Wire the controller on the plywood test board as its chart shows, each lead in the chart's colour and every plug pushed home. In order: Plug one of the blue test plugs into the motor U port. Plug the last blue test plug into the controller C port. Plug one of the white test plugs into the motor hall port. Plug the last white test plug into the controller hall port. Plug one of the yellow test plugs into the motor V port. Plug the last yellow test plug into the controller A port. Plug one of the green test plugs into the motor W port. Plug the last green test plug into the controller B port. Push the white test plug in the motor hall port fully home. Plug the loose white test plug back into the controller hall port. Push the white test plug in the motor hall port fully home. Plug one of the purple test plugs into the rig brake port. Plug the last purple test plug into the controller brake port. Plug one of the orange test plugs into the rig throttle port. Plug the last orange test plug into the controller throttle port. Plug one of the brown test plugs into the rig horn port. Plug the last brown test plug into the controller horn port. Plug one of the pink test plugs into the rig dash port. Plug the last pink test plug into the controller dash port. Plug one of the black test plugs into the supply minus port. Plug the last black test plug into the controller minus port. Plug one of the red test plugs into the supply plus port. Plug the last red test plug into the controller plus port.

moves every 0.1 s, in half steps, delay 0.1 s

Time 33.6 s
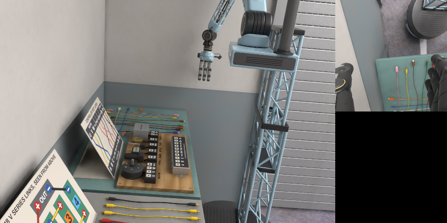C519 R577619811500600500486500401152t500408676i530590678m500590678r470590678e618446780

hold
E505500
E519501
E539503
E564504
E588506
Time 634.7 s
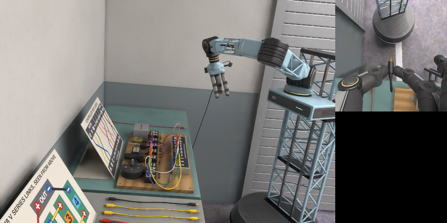C519 R590620720530595500501500400006t500483675i530595676m500513678r470594676e626547619

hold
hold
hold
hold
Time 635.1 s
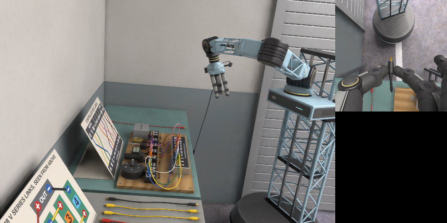C519 R590620720530595500501500400006t500483675i530595676m500513678r470594676e626547619

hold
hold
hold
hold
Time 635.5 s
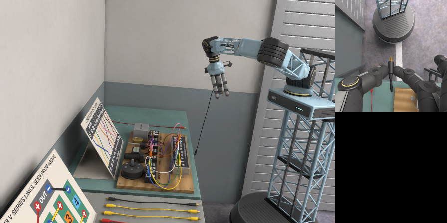C519 R590620720530595500501500400006t500483675i530595676m500513678r470594676e626547619

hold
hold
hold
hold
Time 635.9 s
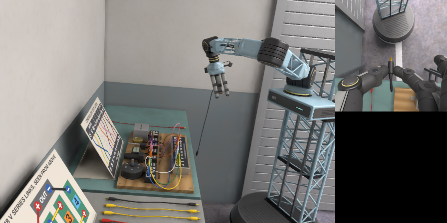C519 R590620720530595500501500400006t500483675i530595676m500513678r470594676e626547619

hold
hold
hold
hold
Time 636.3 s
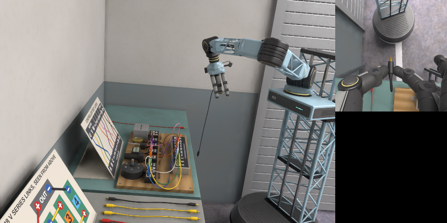C519 R590620720530595500501500400006t500483675i530595676m500513678r470594676e626547619

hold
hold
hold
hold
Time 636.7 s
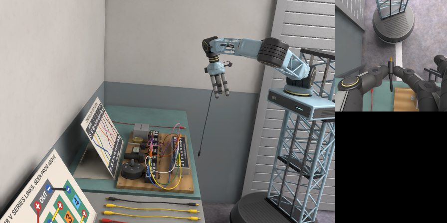C519 R590620720530595500501500400006t500483675i530595676m500513678r470594676e626547619

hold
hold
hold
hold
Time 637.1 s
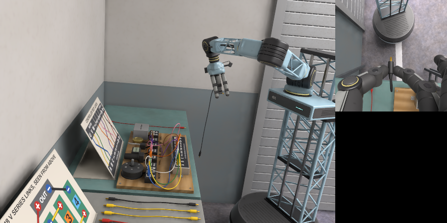C519 R590620720530595500501500400006t500483675i530595676m500513678r470594676e626547619

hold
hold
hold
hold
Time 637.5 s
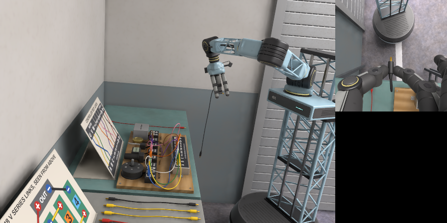C519 R590620720530595500501500400006t500483675i530595676m500513678r470594676e626547619

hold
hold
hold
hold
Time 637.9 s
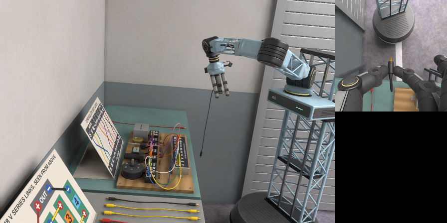C519 R590620720530595500501500400006t500483675i530595676m500513678r470594676e626547619

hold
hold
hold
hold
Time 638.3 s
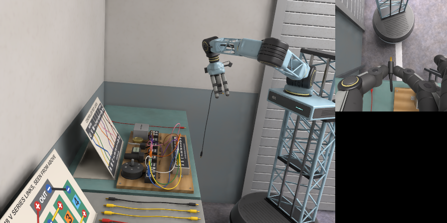C519 R590620720530595500501500400006t500483675i530595676m500513678r470594676e626547619

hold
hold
R489510482
R475520461499500504500
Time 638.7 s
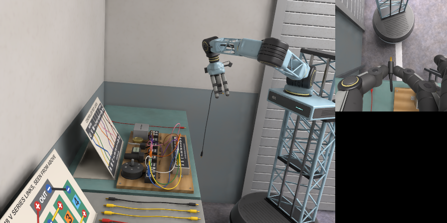C519 R590621720530595500501500400006t500483675i530595676m500513678r470594676e626547619

R455528446500500515500e526518473
R435532441498498523500e527520470
R411538443498496532500e525518475
R391542448497494538500e518516481
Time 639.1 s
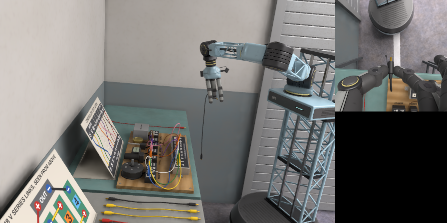C519 R578627708519598500502500400006t500483675i530595676m500513678r470594676e631550614

R383542454497494542500e512518484
R380544459497494544500e507522488
R380548467498496546500e500528492
R378548470496498547500e494534493
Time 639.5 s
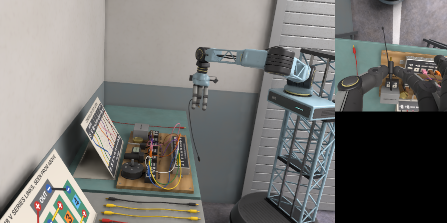C519 R552637699490600499506499400006t500483675i530595676m500513678r470594676e633555610

R378550476494498547500e487542497
R379552478494498547500e484548500
R379554478496500547500e484554500
R381554479496500547500e482566501
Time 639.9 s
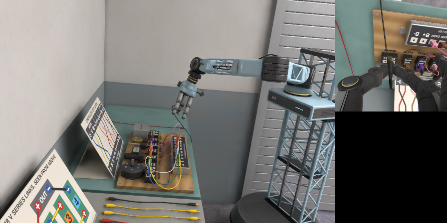C519 R525648693460592495507498400006t500483675i530595676m500513678r470594676e629564610

R381556479496498547500e477578506
R388562482495498545500e477588508
R422572487496500532500
R460576496499500519500
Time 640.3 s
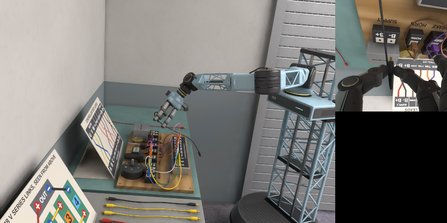C519 R500661688436576492508497400006t500483675i530595676m500513678r470594676e624579612

R485566500e497568503
R496552501
R501530502
R501508502499500502500
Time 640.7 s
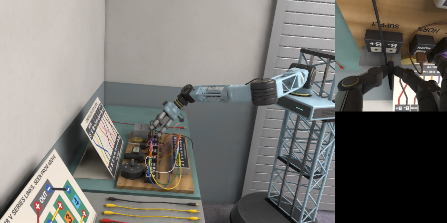C519 R497674688432573492509497400006t500483675i530595676m500513678r470594676e622592613

R501500502
hold
hold
hold
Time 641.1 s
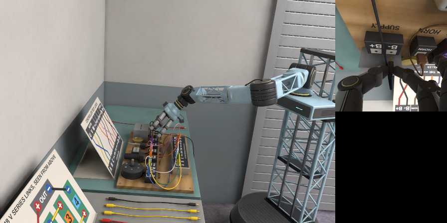C519 R497674688431572492509497400006t500483675i530595676m500513678r470594676e622593613

hold
Rt500522490i500513493r500510496
hold
Ri500512494r500509495
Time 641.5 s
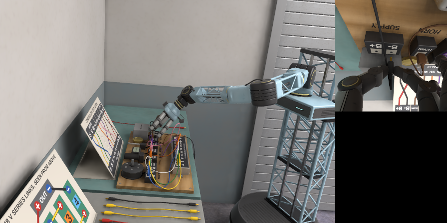C519 R497674688431572492509497400006t500483675i530601673m500513678r470599674e622593613

Rr500506497
Ri500502499
hold
hold
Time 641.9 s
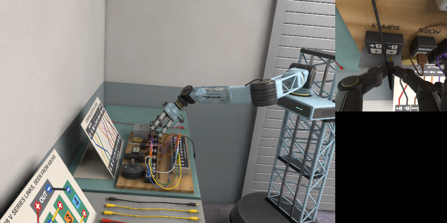C519 R497674688431572492509497400006t500483675i530609669m500513678r470607670e622593613

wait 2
R502504501498500501500
R505506503494500502500
R505510503494500502500
R502510501496500501500
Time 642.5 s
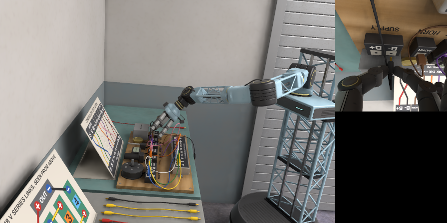C519 R497675688431571490509495401006t500483675i530609669m500513678r470607670e622593614

R500510500
R500510500
R500510500
R500508500
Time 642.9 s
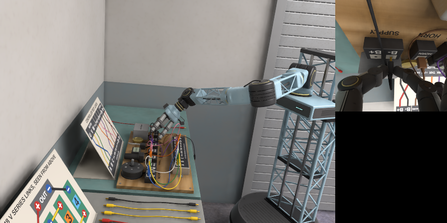C519 R498677688430571489509493401006t500483675i530609669m500513678r470607670e621594614

hold
hold
hold
R500510500
R501516502
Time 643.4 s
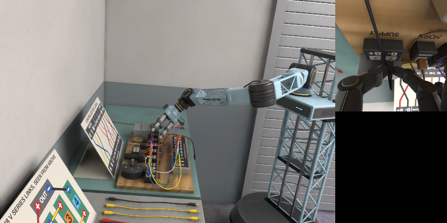C519 R498678688430571489509493401006t500483675i530609669m500513678r470607670e621595614

R502520501e501520502
R502522499
R502524499
R501526502
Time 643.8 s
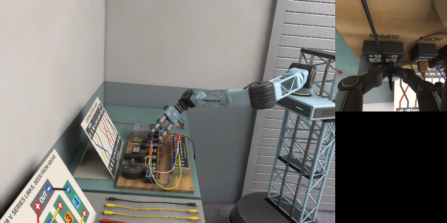C519 R498679688430570489509493401006t500484675i530609669m500513678r470607670e622597614

R501524502
hold
hold
R502508501
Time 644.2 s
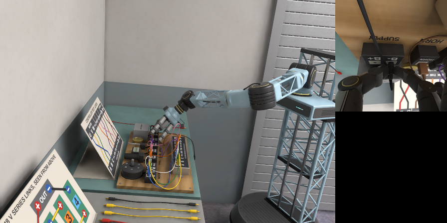C519 R497681688430570489509493401006t500484675i530609669m500513678r470607670e621598614

R502498501
R502494501
R501492502
hold
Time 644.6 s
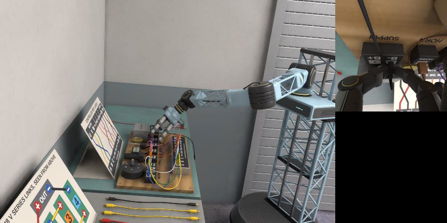C519 R498680688430571489509493401006t500484675i530609669m500513678r470607670e621596614

hold
hold
R502500501
R502508501
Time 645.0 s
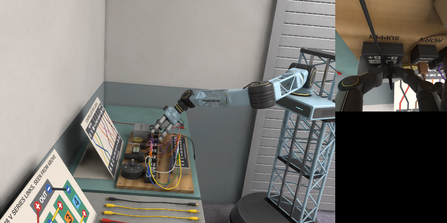C519 R497680688431571489509493401006t500484675i530609669m500513678r470607670e621596615

R502512501
R502516501
R502518501
hold
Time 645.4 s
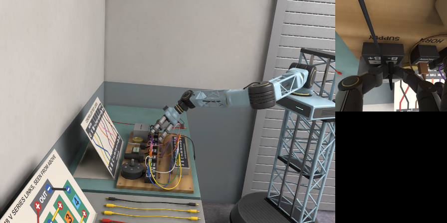C519 R497681688430570489509493401006t500484675i530609669m500513678r470607670e621597615

hold
R502510501t500495501i500515489m500506500r500517487
R502506501t500490501m500511500
R502504501t500488502i500513490m500512500r500513490e500502500
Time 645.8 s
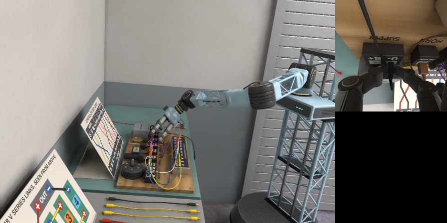C519 R498681688430571489509493401009t500483675i530616664m500515678r470615665e621597615

R500498500t500489501m500509500r500506495e500502500
R502496499t500492501m500502500
R502496499t500499500m500498500
R504496501t500503499
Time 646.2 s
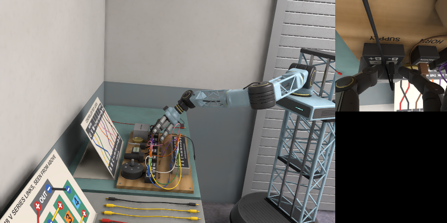C519 R498681689430571489509493401030t500472676i530624658m500525678r470625657e621597614

R511490501
R521478503
R533464506t500502500e515478486
R547444513e522468480
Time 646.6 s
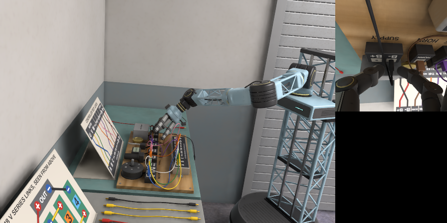C519 R501677689430571489509493401024t500475676i530624658m500522678r470625657e622595613

R556424518e520452482
R568410530499498498500
R574408537501496496500e514434490
R593440534505492486500e516452490
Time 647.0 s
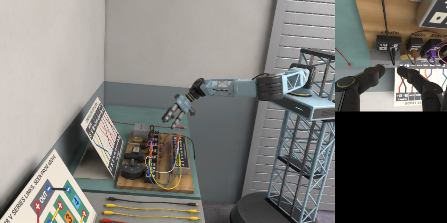C519 R514660694431571489510493401023t500476676i530624658m500522678r470625657e627585609

R614474526509488479500e516470492
R625498521509484477500e521484484
R629512518510482475500e519494487
R628518516509482473500e516500490
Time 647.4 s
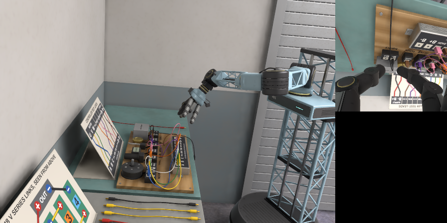C519 R539655699442580487518498402023t500476676i530624658m500522678r470625657e631578607

R626520515509482473500e513504493
R622530516509482477500e513514488
R611548514508484481500e509530494
R576586507501488496500e498558499
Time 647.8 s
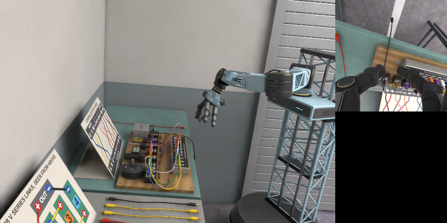C519 R566661702457589486531500405023t500476676i530624658m500522678r470625657e635579604

R537618501494494510500
R515636500492498519500e487600514
R506632500491500523500e490608517
R504616501491500521500e489594520
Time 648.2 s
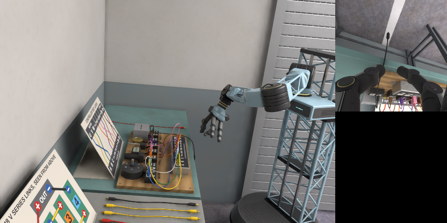C519 R574686702451585482535500406023t500476676i530624658m500522678r470625657e634595605

R504596499492500519500e492574519
R502574501495500514500e498560515
R502552499496500509500
R502528499
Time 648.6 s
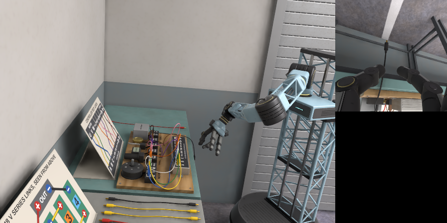C519 R574704702441578478535500406023t500476676i530624658m500522678r470625657e633612608

R500510500
hold
hold
R492514502501498498500t500498500m500502500
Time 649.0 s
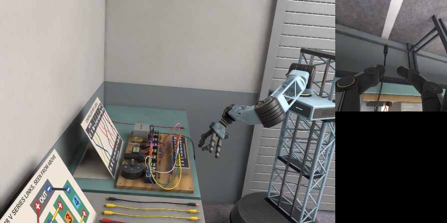C519 R574707702440577478535500406023t500476676i530624658m500522678r470625657e632615609

R485530506503498495500t500497500m500503500
R477544508504496493500
R473548509504496491500t500498500
R472550505502498493500
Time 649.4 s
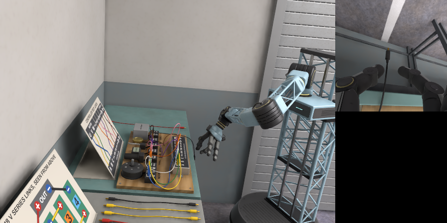C519 R570714703444580478537500407028t500473676i530624658m500525678r470625657e631618611

R471548501501498496500t500499500e495526512
R476540494
R482530494501500498500
R491516496
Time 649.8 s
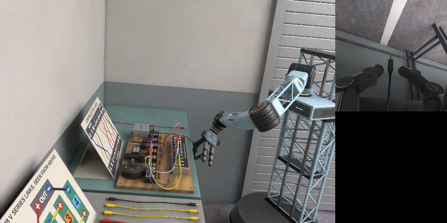C519 R565723703446581477538500408029t500472676i530624658m500525678r470625657e629623614

hold
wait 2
Rt500502500m500499500
R500498500t500505500m500496500
hold
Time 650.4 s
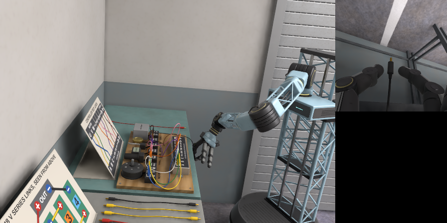C519 R564725702447582478538500408029t500473676i530624658m500525678r470625657e629623614

Rt500505500m500496500
Rt500505500m500495500
Rt500505500
Rt500505500m500495500
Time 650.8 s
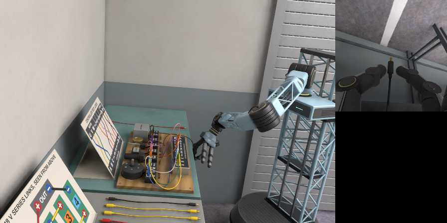C519 R564724702447582478538500408017t500479676i530624658m500520678r470625657e629623614

Rt500505500m500495500
Rt500505500m500495500
R502498501t500501500m500499500
R512484507t500508497i500499501m500487495r500498502
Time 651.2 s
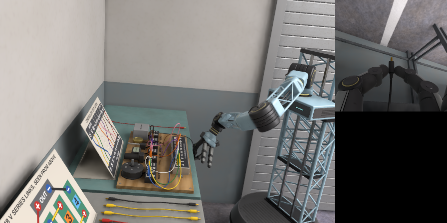C519 R564724702447582478538500408010t500483676i530624658m500516678r470625657e629623614

R526466512t500516492i500495504m500474487r500494505
R535442514500496500500t500522489i500492507m500465481r500491508e500484494
R534420510498490501500i500492507m500467481r500492507e497484497
R518398497496482501500t500522490i500492506m500466482r500492506e489472499
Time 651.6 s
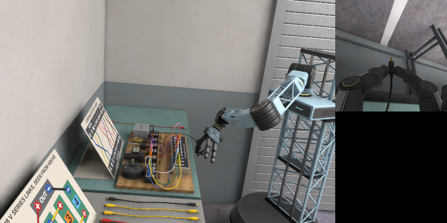C519 R570715705447582477540500408006t500485675i530619662m500514678r470618662e629621613

R500384485496474501500i500492506r500492506e484466502
R491378480494470500500i500494504r500494504e478462504
R486376477494468500500e474462511
R478376473494466500500e474466513
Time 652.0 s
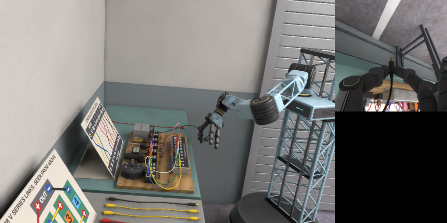C519 R571690701452581466556498417006t500485675i530607671m500514678r470607671e627614613

R471382468492466500500t500521490m500466481r500502499e472466513
R450400457492466500500
R424418447492466502500
R406444440494470502500e479468514
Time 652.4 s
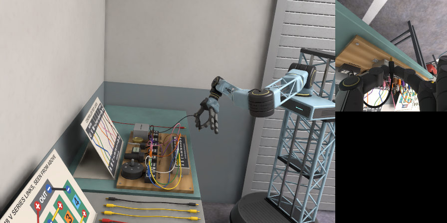C519 R562667693462579452574495433006t500485675i530604673m500514678r470606672e622606615

R397464436494474502500e481474513
R394478435494474502500e476476519
R397488438494478502500
R420516455496484501500e476466519
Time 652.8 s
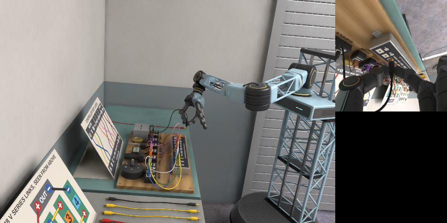C519 R541660679474577443586492450006t500485675i530604673m500514678r470607671e618600618

R449542470499492502500e478456518
R472550487e485458512
R486542493e487462507
R495522497e492476508
